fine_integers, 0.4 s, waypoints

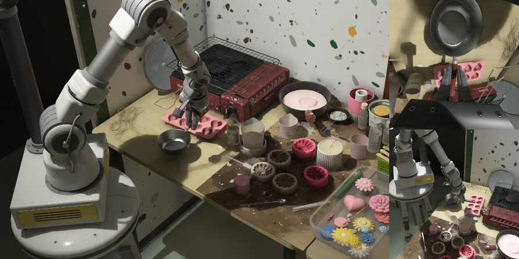R 331 302 70, -11 33 -94, -70 64 31, 12. Camera 328 -1160 1179, 1 79 -61, 100 -6 -7
33060,30162,7034,-11983,28128,5520,1226

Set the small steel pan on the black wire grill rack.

34211,31751,16374,-11984,28155,5520,45
